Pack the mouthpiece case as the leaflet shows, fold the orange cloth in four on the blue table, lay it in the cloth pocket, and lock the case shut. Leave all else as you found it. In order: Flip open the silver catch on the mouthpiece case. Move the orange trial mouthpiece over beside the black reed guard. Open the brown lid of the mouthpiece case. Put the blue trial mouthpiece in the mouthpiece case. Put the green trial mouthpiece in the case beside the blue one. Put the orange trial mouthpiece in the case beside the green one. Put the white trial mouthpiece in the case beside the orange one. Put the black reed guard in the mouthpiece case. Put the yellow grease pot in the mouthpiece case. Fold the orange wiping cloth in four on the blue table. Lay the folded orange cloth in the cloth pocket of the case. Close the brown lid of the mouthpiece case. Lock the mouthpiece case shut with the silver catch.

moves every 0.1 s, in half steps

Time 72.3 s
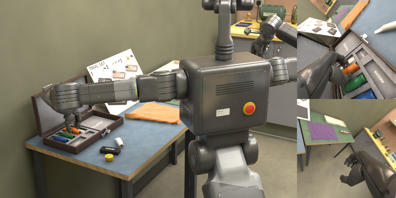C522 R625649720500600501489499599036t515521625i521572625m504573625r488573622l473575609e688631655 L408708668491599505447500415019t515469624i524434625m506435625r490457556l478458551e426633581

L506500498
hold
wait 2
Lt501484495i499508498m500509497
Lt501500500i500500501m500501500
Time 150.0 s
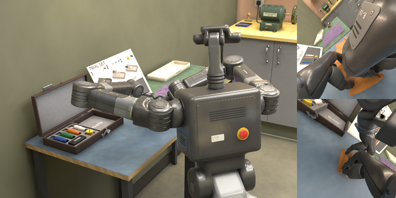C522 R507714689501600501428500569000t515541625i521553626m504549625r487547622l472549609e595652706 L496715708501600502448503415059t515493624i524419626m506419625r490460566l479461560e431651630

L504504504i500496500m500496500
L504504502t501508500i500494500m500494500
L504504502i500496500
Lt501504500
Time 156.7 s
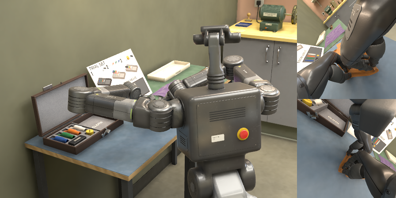C522 R507714689501600501428500569000t515541625i521553626m504549625r487547622l472549609e595652706 L494715705504600506448507415006t514467625i524445626m506449625r490460566l479461560e428654624

Li500506499m500504500
Li500507499m500504500
hold
Lt501495499m500501500
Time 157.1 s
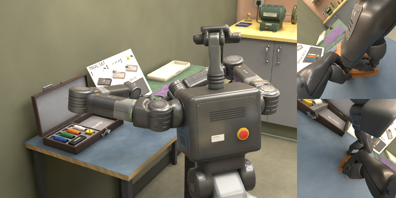C522 R507714689501600501428500569000t515541625i521553626m504549625r487547622l472549609e595652706 L494715705504600506448507415004t514469625i525449626m506452625r490460566l479461560e428654624

Lt502479494i497509496m499507496r500500498l500500499
Lt504464485i494515492m498514491r500500497l500500497
R502492500 L500504498t506456476i494518490m497519487l501500497
R504480500 L500496498t506458477i494517491m498518488r500500497
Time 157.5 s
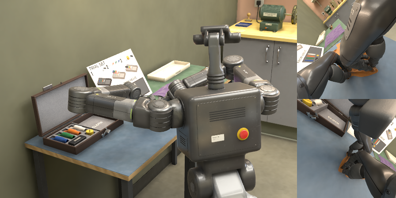C522 R507713689501600501428500569000t515542625i521553626m504549625r487547622l472549609e595651706 L494715705504600506448507415000t514464624i523452625m506453624r490460563l479461557e428654624

R506472503 L502482502r500500497l501499497
R511468511 L506470505
R511474511 L509464509i494519490m498518488r500500497
L509466509t507459477r500499497l500500498
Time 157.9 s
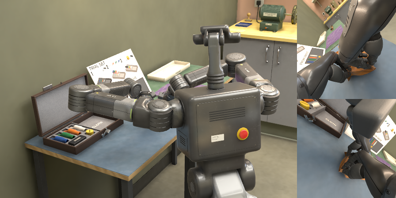C522 R508708691500600501428500569000t515542625i521553626m504549625r487547622l472549609e598649707 L495710706504600506448507415000t514463624i524452625m506453624r490460560l479460554e428653625

L507476507l500500498
R502498500 L504488504r500499497l500500498
Ri497474487 Ll500499498
Lr500499498
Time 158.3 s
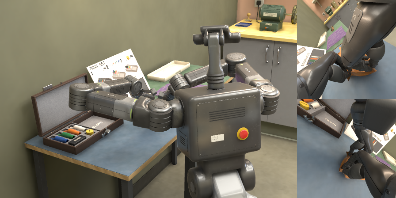C522 R508708692501600501428500569000t515542625i522553626m504549625r487547622l472549609e598649707 L495708707504600506448507415000t514463624i524453625m506453624r490459557l478459551e429652625

hold
Lr500499499l500499499
R502488496 L498486496r500498499
R499468492 L493468491
R495442486 L491442485
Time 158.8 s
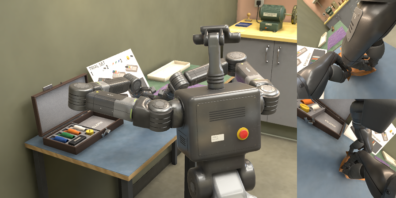C522 R508704691500600501428500569000t515542625i522553626m504549625r487547622l472549609e598647706 L494705706504600506448507415000t514463624i524453625m506453624r490457556l478458551e429651624

R491420483e489452489 L488424479e495472470
R489408483e489444485 L486414475
R489404483e491448485 L486410475
R491404485500498500500e491450483 L488410477498498502500
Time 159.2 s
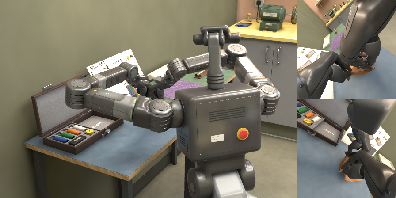C522 R505687688501600501428500569000t515542625i522553626m504549625r487547622l472549609e596638704 L491688701504600506448507415000t514462624i524453624m506453624r490457556l478458551e427646618

R493404487500496500500 L488412479498496502500
R495408488500494500500 L490414481496496502500
R495410488500494500500 L493416483496496502500t507460477
R495410490500494500500 L495416486496494502500
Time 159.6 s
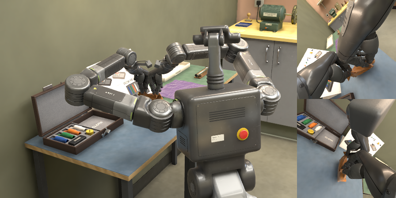C522 R503669686501600501425500567000t515542625i522553626m504549625r487547622l472549609e595629701 L489672698502600504450505413000t514462624i524453624m506453624r490457556l478458551e428641616

R497412492498492500500 L495418486496494502500e510464497
R499412494498490500500 L495418488496492502500
R499412494500490500500e498462480 L497418488494492502500
R499420492500492500500 L497426488494492502500
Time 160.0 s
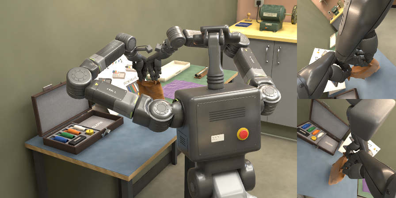C522 R503652684501600500421501562000t515542625i522553626m504549625r487547622l472549609e595622697 L488656696501600501455501411000t514462624i524453624m506453624r490457556l478458551e430634615

R499434492500494502500 L497436490496494502500
R501458494 L499458492
R502480498500498500500
L502494498
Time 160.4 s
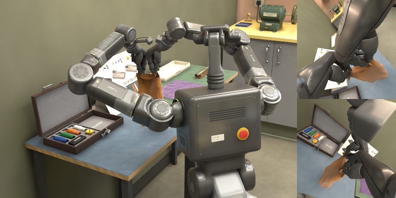C522 R502645684501600500420501560000t515542625i522553626m504549625r487547622l472549609e594619695 L487649694500600500457500410000t514462624i524453624m506453624r490457556l478458551e432630616

hold
hold
hold
hold
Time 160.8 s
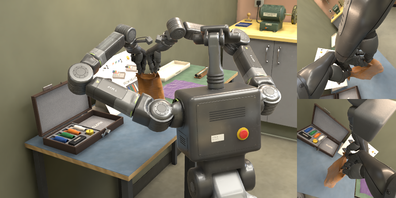C522 R502645684501600500420501560000t515542625i522553626m504549625r487547622l472549609e594619695 L487649694500600500457500410000t514462624i524453624m506453624r490457556l478458551e432630616

hold
hold
hold
hold
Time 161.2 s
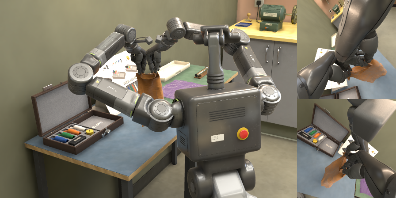C522 R502645684501600500420501560000t515542625i522553626m504549625r487547622l472549609e594619695 L487649695500600500457500410000t514462624i524453624m506453624r490457556l478458551e432630616

hold
hold
hold
hold
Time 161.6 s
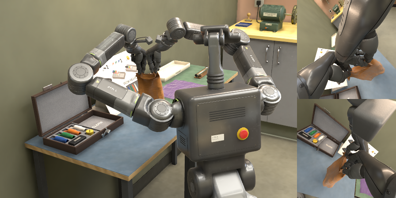C522 R502645684501600500420501560000t515542625i522553626m504549625r487547622l472549609e594619695 L487649695500600500457500410000t514462624i524453624m506453624r490457556l478458551e432630616

hold
hold
hold
hold
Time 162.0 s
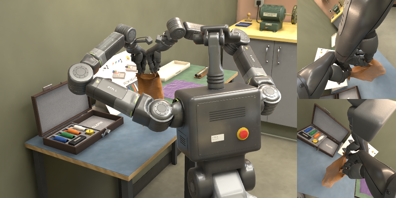C522 R502645684501600500420501560000t515542625i522553626m504549625r487547622l472549609e594619695 L487649695500600500457500410000t514462624i524453624m506453624r490457556l478458551e432630616

hold
hold
hold
hold
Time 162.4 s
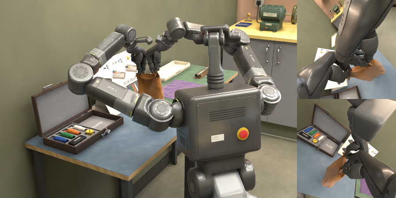C522 R502645684501600500420501560000t515542625i522553626m504549625r487547622l472549609e594619695 L487649695500600500457500410000t514462624i524453624m506453624r490457556l478458551e432630616

hold
hold
hold
hold
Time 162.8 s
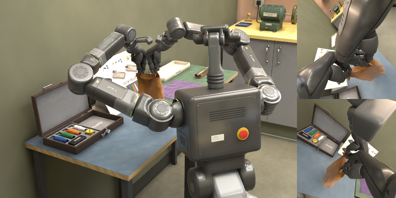C522 R502645684501600500420501560000t515542625i522553626m504549625r487547622l472549609e594619695 L487649695500600500457500410000t514462624i524453624m506453624r490457556l478458551e432630616

hold
hold
hold
hold
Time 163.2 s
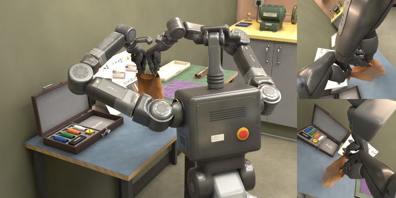C522 R502645684501600500420501560000t515542625i522553626m504549625r487547622l472549609e594619695 L487649695500600500457500410000t514462624i524453624m506453624r490457556l478458551e432630616

hold
hold
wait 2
R506514505 L507512509
R511532513 L512528521
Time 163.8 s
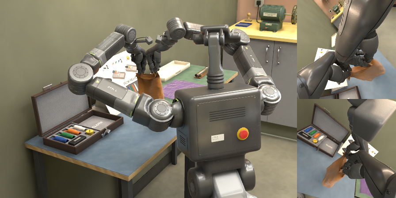C522 R502646684501600500420500560000t515542625i522553626m504549625r487547622l472549609e594619695 L487650695500600500457500410000t514462624i524453624m506453624r490457556l478458551e432630616

R518546525 L519540535
R523548534 L526540544
R534544547 L537536557
R543540561 L544532565e529490558
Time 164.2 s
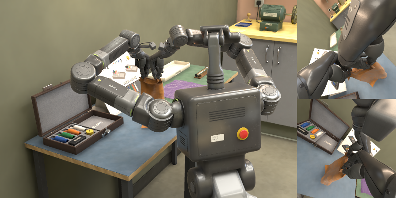C522 R506655691501600500420501560000t515542625i522553626m504549625r487547622l472549609e600626700 L492658704500600500457500410000t514462624i524453624m506453624r490457556l478458551e434631624

R548536570e560532521 L546530570
R550532574e560534519 L546528572
R548528574e557532515 L546528572
R550532574 L546532570
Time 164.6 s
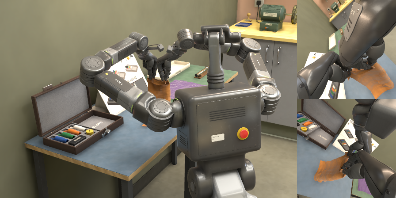C522 R515662705500600500420500560000t515542625i522553626m504549625r487547622l472549609e611632704 L501664718500600500457500410000t514462624i524453624m506453624r490457556l478458551e441629636

R548534574 L544536569
R546538570 L544538565
R539552555 L534552551
R527564538 L523564534
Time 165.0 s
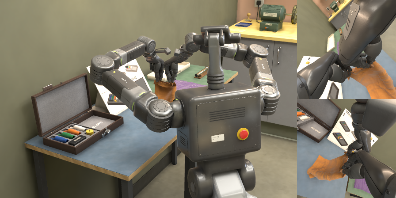C522 R524671719500600500420501560000t515542625i522553626m504549625r487547622l472549609e621640706 L509673731500600499457499410000t514462624i524453624m506453624r490457556l478458551e449632648

R518574523 L514574521e510526525
R511578517 L509574515
R509570511 L509566511
R509556509e512526501 L507552509
